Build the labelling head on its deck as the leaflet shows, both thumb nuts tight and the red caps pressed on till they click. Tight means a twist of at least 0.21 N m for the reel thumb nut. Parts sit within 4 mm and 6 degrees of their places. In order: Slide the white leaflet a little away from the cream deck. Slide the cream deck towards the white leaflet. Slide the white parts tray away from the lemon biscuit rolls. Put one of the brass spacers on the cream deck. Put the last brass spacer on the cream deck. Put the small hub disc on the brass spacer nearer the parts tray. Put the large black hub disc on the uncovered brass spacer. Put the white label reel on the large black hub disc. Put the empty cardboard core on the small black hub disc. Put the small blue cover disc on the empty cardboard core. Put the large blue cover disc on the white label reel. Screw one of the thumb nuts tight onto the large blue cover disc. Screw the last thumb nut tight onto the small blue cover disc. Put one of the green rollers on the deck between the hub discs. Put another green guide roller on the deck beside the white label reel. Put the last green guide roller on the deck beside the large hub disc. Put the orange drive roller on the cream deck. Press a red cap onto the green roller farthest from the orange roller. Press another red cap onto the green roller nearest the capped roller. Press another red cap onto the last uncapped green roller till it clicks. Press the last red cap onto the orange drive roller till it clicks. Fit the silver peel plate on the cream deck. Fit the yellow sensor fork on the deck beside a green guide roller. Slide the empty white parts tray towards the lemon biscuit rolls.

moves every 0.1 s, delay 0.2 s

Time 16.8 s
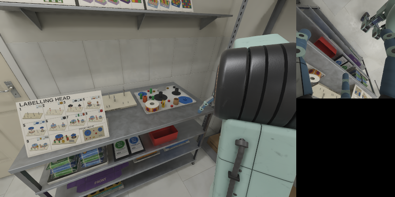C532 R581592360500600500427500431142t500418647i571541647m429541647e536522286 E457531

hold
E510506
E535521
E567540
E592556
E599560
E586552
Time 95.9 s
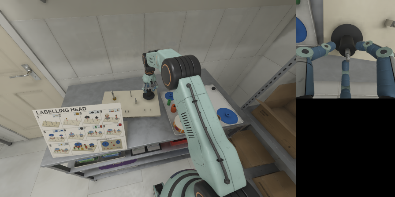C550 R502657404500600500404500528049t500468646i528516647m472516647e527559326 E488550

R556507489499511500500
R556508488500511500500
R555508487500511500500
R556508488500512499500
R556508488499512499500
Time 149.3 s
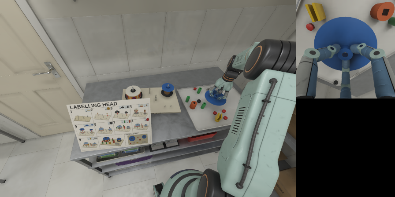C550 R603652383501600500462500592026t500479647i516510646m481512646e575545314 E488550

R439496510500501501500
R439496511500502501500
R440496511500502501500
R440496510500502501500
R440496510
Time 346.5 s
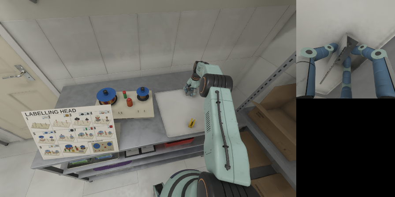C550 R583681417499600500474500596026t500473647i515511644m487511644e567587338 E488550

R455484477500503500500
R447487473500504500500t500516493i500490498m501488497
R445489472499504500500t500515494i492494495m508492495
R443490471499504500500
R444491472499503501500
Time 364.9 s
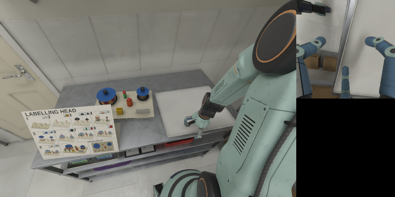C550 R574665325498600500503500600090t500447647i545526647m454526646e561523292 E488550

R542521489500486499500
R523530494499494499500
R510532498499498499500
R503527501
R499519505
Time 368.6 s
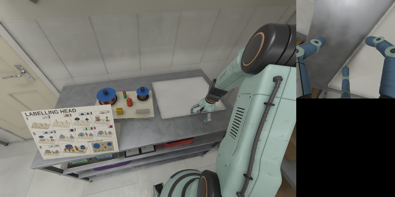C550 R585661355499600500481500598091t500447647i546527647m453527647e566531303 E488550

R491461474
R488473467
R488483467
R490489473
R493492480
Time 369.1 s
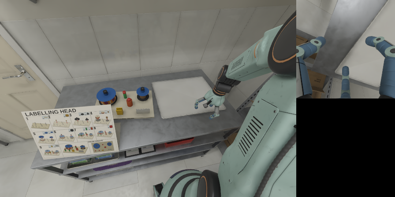C550 R581642342499600500482499598090t500447647i546527647m454526647e559519283 E488550

R496496489
hold
hold
hold
hold
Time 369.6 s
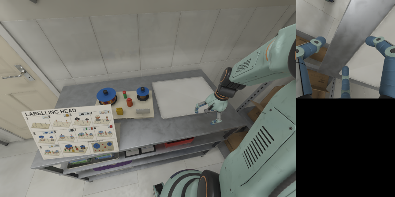C550 R579640336499600500481500598090t500447647i546527647m454526647e556517278 E488550

hold
hold
hold
hold
hold
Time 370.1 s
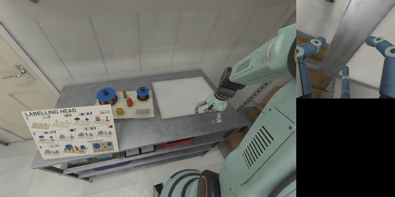C550 R579640336499600500481500598090t500447647i546527647m454526647e557517278 E488550

hold
hold
hold
hold
hold
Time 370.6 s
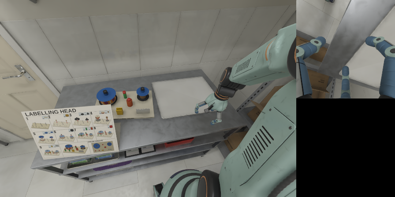C550 R579640336499600500481500598090t500447647i546527647m454526647e557517278 E488550

done
